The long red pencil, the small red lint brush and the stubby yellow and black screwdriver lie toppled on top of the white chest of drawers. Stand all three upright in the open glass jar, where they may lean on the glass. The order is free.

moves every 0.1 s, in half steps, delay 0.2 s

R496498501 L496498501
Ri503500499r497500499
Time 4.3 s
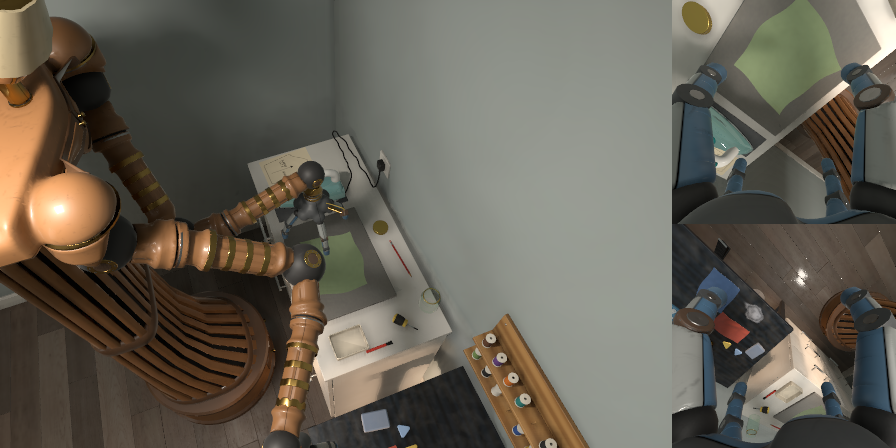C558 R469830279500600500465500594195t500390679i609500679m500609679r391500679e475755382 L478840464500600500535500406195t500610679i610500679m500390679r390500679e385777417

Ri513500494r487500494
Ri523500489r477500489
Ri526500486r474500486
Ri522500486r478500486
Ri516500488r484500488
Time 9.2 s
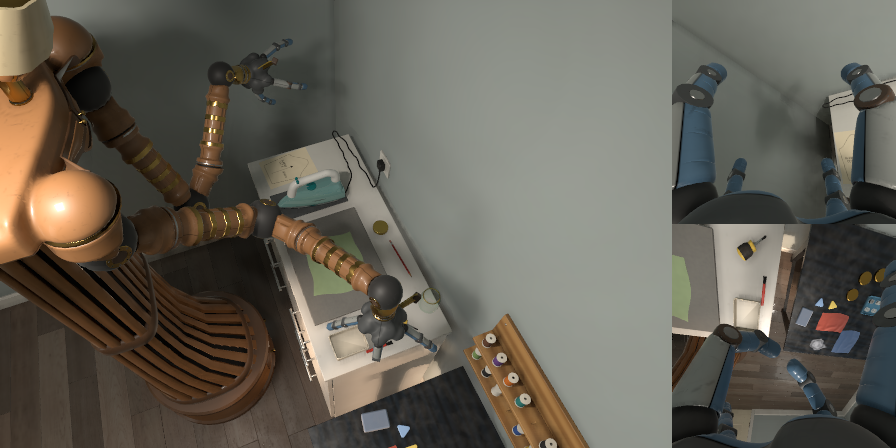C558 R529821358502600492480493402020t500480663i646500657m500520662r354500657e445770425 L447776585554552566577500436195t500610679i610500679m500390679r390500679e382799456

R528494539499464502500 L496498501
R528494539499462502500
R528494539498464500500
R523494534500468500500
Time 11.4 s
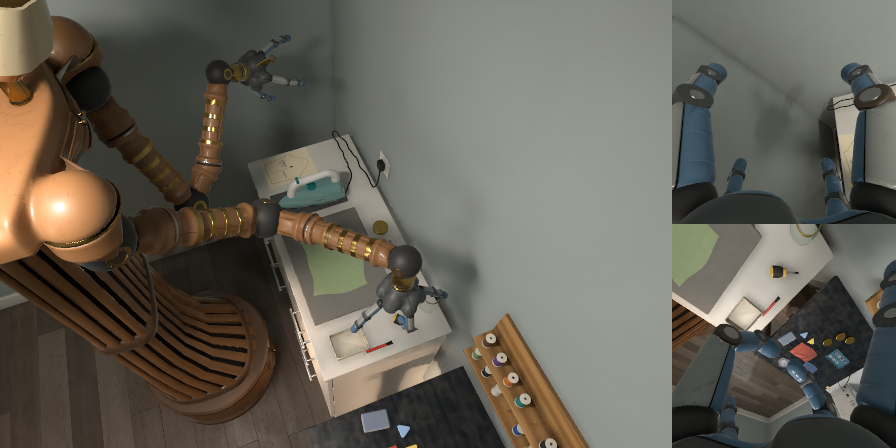C558 R541819374504599491534490407020t500480663i646500657m500520662r367500667e446769425 L446775587555550567577500436195t500610679i610500679m500390679r390500679e382800458

Rr518500508
Rr518500507
Rr518500507
Rr518500505
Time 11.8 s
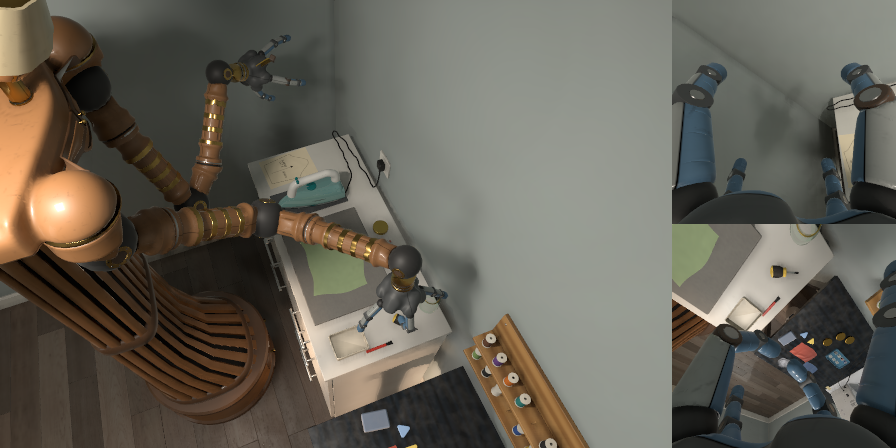C558 R541819374504599491534490407020t500480663i646500657m500520662r386500677e446769425 L446775587555550567577500436195t500610679i610500679m500390679r390500679e382800458

Rr519500505
Rr519500504
Rr519500503
Rr519500502
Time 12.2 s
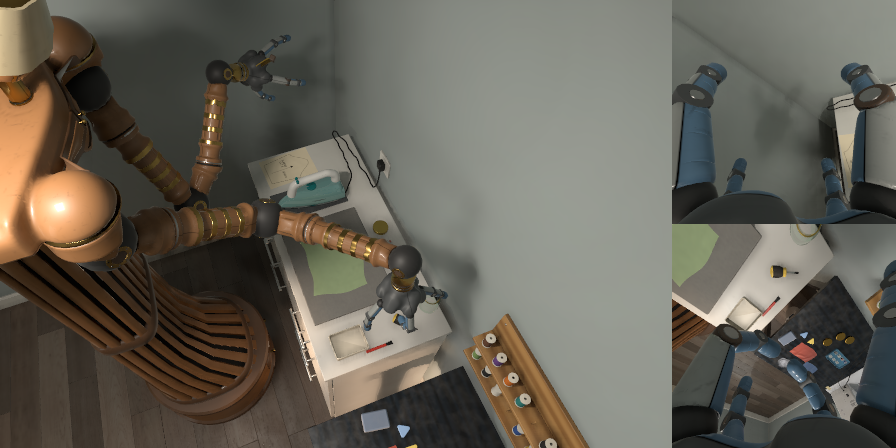C558 R541819374503599491534490407020t500480663i646500657m500520662r408500684e446769425 L446775587555550567577500436195t500610679i610500679m500390679r390500679e382800458

R496498499r519500501
R496496499r519500500
Rr519500499
Rr519500498
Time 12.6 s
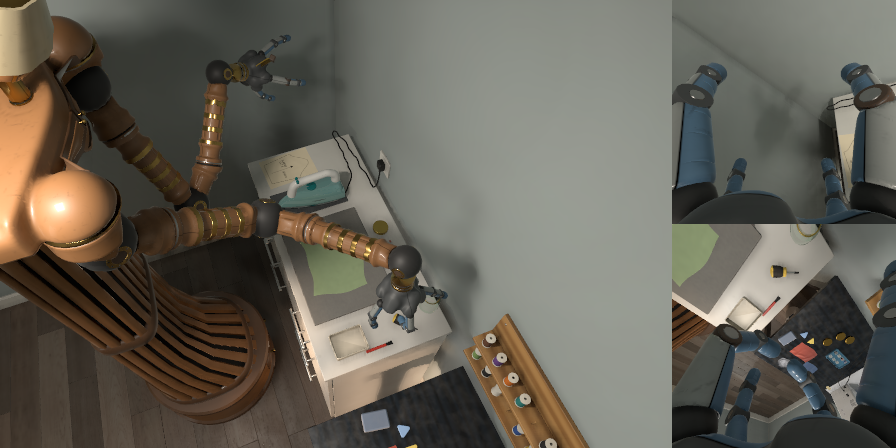C558 R541819374504599490534490407020t500480663i646500657m500520662r430500686e446769425 L446775587555550567577500436195t500610679i610500679m500390679r390500679e382800458

Rr518500497
Rr518500496
R496500501r518500495 L496502499
R496508501r517500494e503506497 L496508499e501508504
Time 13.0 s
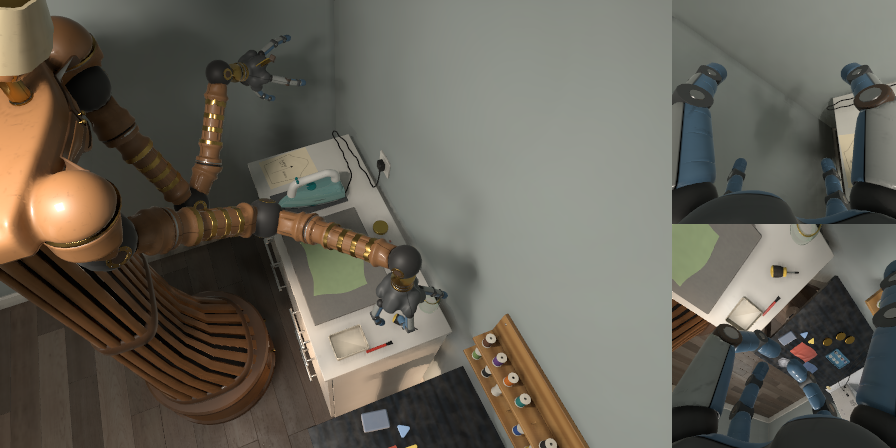C558 R541819374504599490534490407020t500480663i646500657m500520662r453500684e446769426 L446775587555550567577500436195t500610679i610500679m500390679r390500679e382800458

R498516499r517500494e505516497 L498516499e503518503
R498526499r517500493e505526497 L498526500e505528503
R498534500r516500492e504534499 L498536500e504534501
R498542500t500499500r516500491e503540497 L498544499e500540500
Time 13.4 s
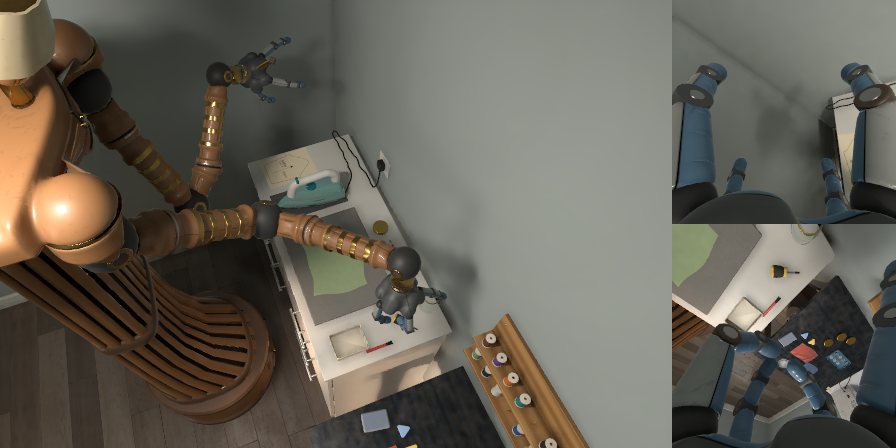C558 R541822374503599490534490407019t500481663i646500657m500520662r473500678e446771425 L446778587555550567577500436195t500610679i610500679m500390679r390500679e381802458

R498548499r515500491e503542497 L498550499e496544499
R498546499r514500490e503542497 L496546499e498542500
R496544499r514500489e503540497 L496544499e502540500
R496540499r513500489e504538499 L498542499e504540501
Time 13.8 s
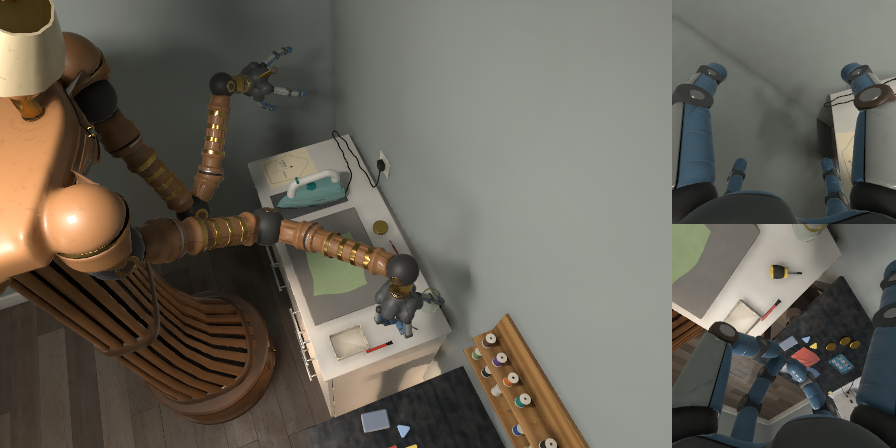C558 R541833374503599491534490407020t500480663i646500657m500520662r494500666e446782425 L446789587555550567577500436195t500610679i610500679m500390679r390500679e380813458

R498540500r512500488e504540499 L498542499e504540501
R498540500r512500488e503540497 L498540500e504540501
R498538499r511500487e503538497 L498538500e505538503
R498536499r510500487e506536499 L498536499e505538503
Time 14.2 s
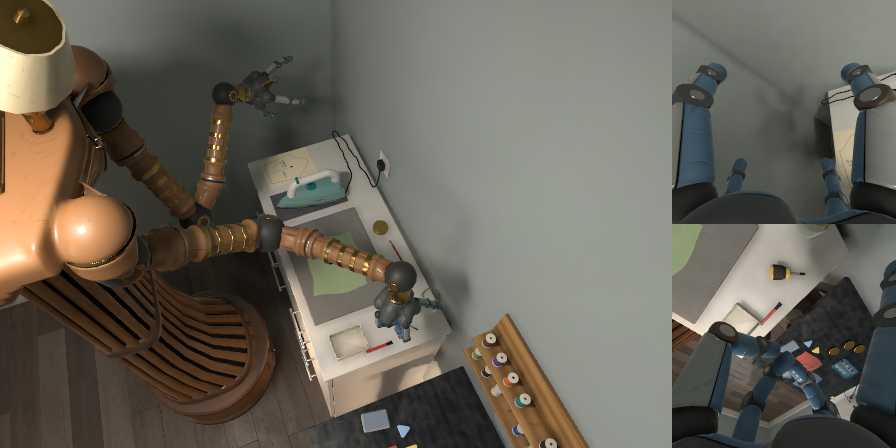C558 R541842375503599491534490407020t500480663i646500657m500520662r507500654e446789425 L446798587555550567577500436195t500610679i610500679m500390679r390500679e380820458

R498538500r510500486e504538499 L496540499e504540501
R498538500r509500486e504540499 L496540499e504540501
R498540499r508500486e503540497 L498540499e504540501
R498538499r506500487e504538499 L498538499e504538501
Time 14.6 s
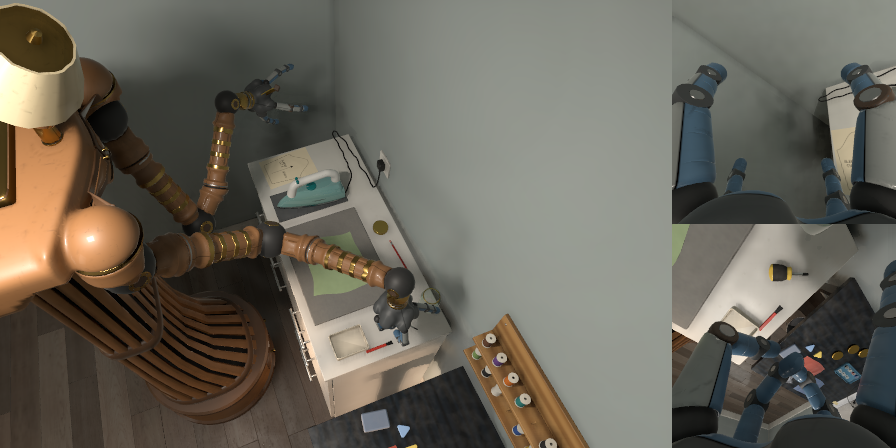C558 R541850374503599491534490407020t500480663i646500657m500520662r520500638e446798425 L446807587555550567577500436195t500610679i610500679m500390679r390500679e380829458

R498540499r504500489e504538499 L498540500e504538501
R498536500r502500492e504538499 L498538500e504538501
R498538500r500500493e504538499 L498538499e504538501
R498538500r499500494e504538499 L496538499e504540501
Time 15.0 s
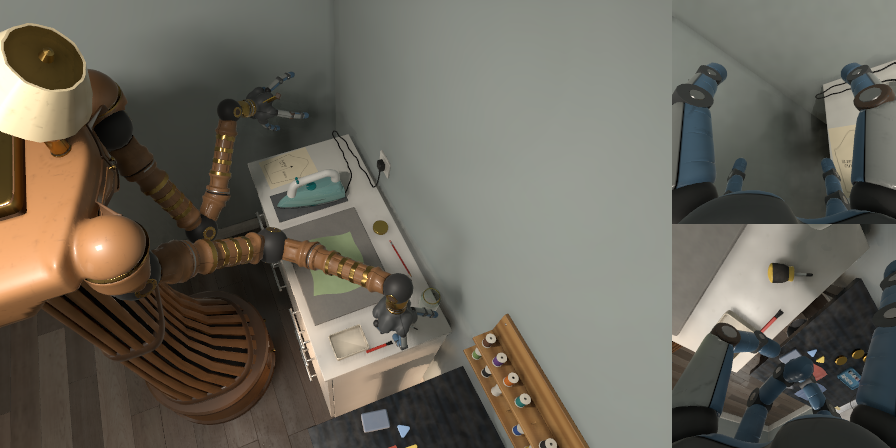C558 R541859374503599490534490407020t500480663i646500657m500520662r527500623e446807425 L446815587555550567577500436195t500610679i610500679m500390679r390500679e380838458

R498540499r499500494e503540497 L496542499e502540501
R498538499r499500495e503538497 L498540499e504540501
R498538499e504538499 L498538499e504540501
R498540500e504540499 L498540500e504540501
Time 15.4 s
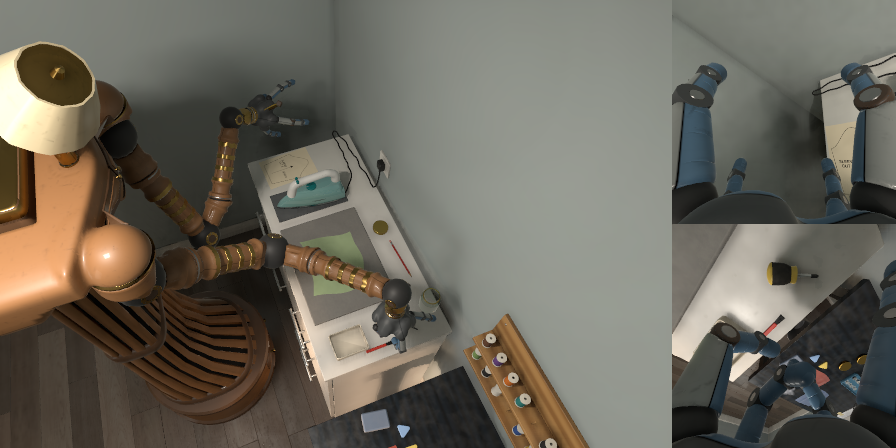C558 R541868374503599490534490407020t500480663i646500657m500520662r526500615e446816425 L446824587555550567577500436195t500610679i610500679m500390679r390500679e380847458

R498540500e503540497 L498540500e504540501
R498536500e504538499 L498538499e504538501
R498530499e504536501 L498532499e509538502
R496522499e506530501 L498522499e514532505
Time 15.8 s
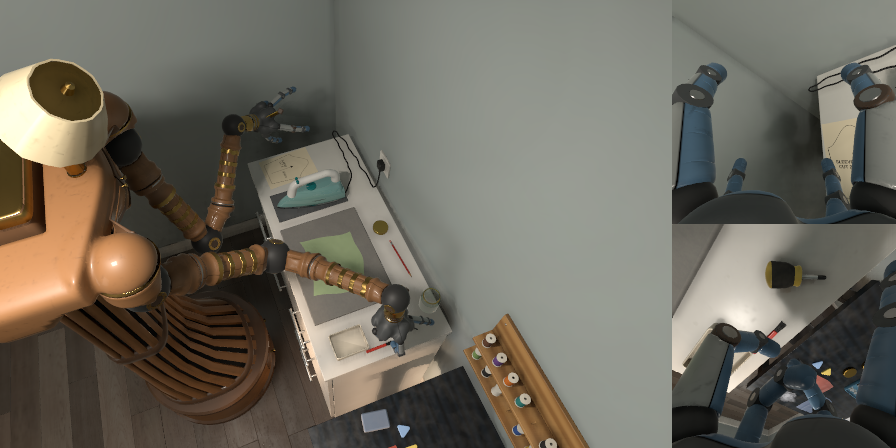C558 R541878374503599490534490407020t500480663i646500657m500520662r526500613e446827425 L446834587555550567577500436195t500610679i610500679m500390679r390500679e380858458

R498512500e504518499 L498512500e511518503
R498504500 Le504504501
hold
hold
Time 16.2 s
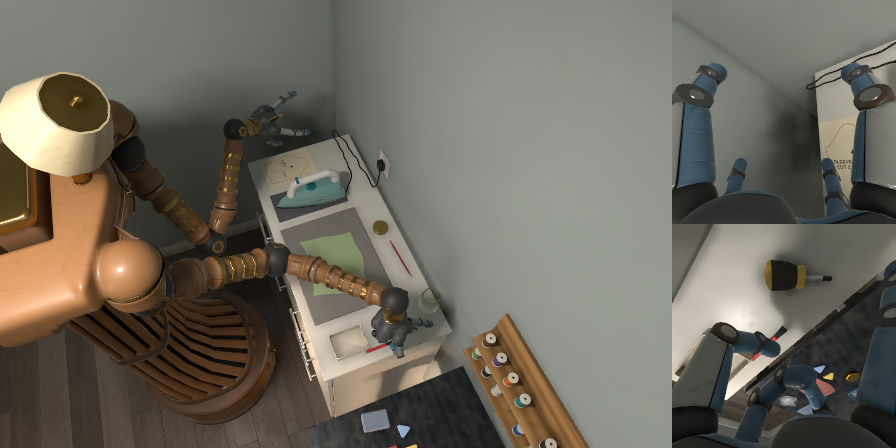C558 R541881375504599490534490407020t500480663i646500657m500520662r526500613e446831426 L446837587555550567577500436195t500610679i610500679m500390679r390500679e381862459

hold
hold
R498504500
R499512502
R499524502
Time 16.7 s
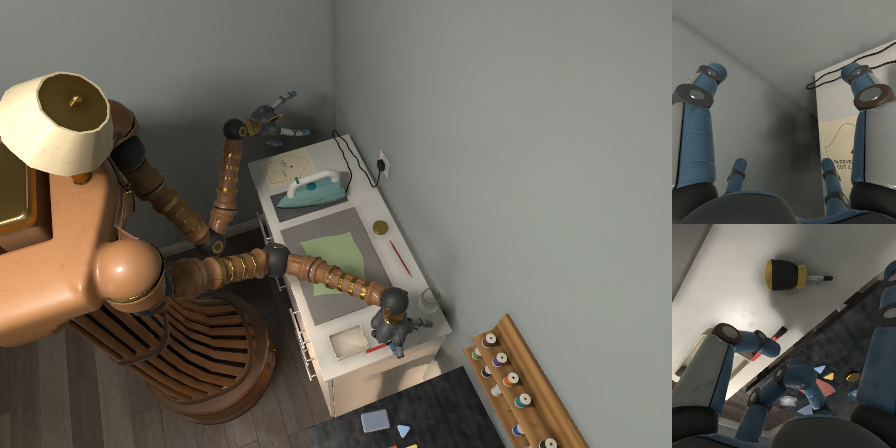C558 R541882374503599490534490407020t500480663i646500657m500520662r526500613e446831425 L446837587555550567577500436195t500610679i610500679m500390679r390500679e381862459

R499534504500498500500
R499538504
R499536504
R499530502
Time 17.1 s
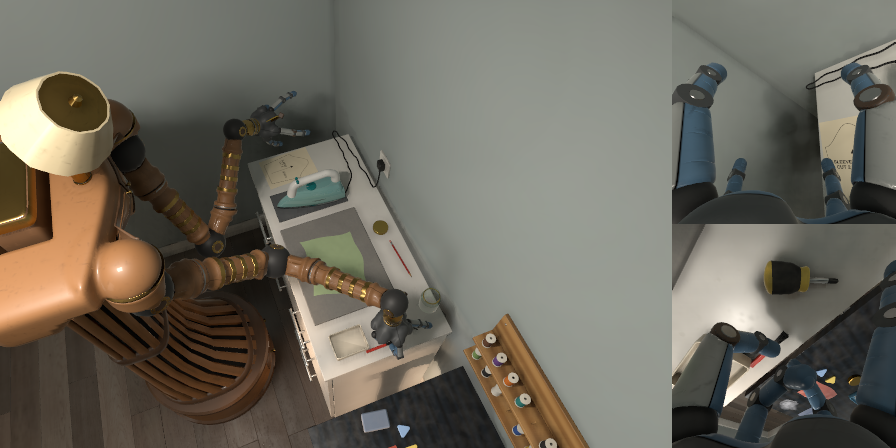C558 R541888375503599490535490407020t500480663i646500657m500520662r526500613e445833424 L446837587555550567577500436195t500610679i610500679m500390679r390500679e381862459

R499524502
R498518500
R498514500
R498512499
